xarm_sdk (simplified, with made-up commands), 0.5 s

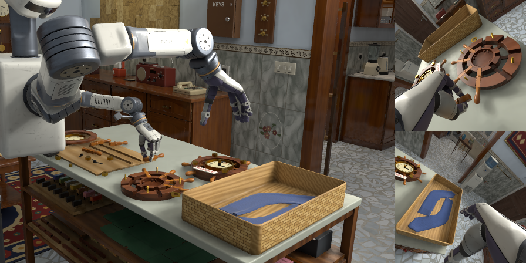R 435 -448 354, 0 0 -100, 100 0 0, 96, tips 15 -12 123, 21 106 124, 4 106 125, -13 107 122, -28 104 102. L 519 131 66, -1 0 -100, -39 92 0, 3, tips 15 -33 124, 16 -57 126, 7 -44 66, -10 -40 58, -22 -40 53. Base. Camera -231 -1323 599, 54 80 -25, 83 -55 3
right.set_servo_cartesian([435.1, -448.4, 353.6, 179.9, 0.0, 89.8])
right.set_gripper_position(850)
right.move_thumb(14.9, -12.0, 123.1)
right.move_index(21.1, 105.6, 124.2)
right.move_middle(3.9, 106.3, 125.3)
right.move_ring(-12.6, 106.7, 121.6)
right.move_little(-28.1, 104.4, 102.2)
left.set_servo_cartesian([518.7, 131.2, 66.3, 179.9, -0.8, -157.1])
left.set_gripper_position(24)
left.move_thumb(15.0, -32.7, 124.0)
left.move_index(16.2, -56.8, 125.8)
left.move_middle(6.6, -44.0, 65.9)
left.move_ring(-9.8, -40.2, 58.3)
left.move_little(-21.5, -40.4, 52.9)
base.move(0.0, 0.0, 0.0)

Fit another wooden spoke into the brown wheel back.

right.set_servo_cartesian([435.3, -448.6, 353.5, 179.9, 0.0, 89.8])
left.set_servo_cartesian([476.4, 92.5, 82.7, 180.4, 0.1, -115.7])
left.set_gripper_position(0)
left.move_thumb(17.0, -44.7, 121.0)
left.move_index(17.9, -45.5, 121.8)
left.move_middle(6.7, -45.1, 63.0)
left.move_ring(-9.7, -41.7, 56.1)
left.move_little(-21.7, -42.0, 50.6)
base.move(0.0, -0.2, 0.0)
